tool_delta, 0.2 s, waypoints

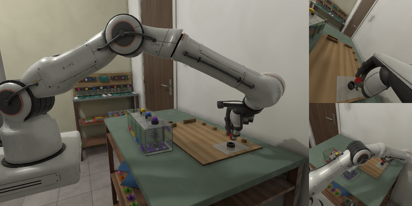R 323 275 680, 6 96 28, 15 -28 95, 12, tips 22 50 176, 34 84 178, 9 82 177, -15 61 79, -31 59 72. Base. Camera 353, -1 19 98, 100 4 0

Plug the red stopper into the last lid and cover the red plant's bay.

R505496507499503497488t503530488i496482493m499487494r500500500l501500500
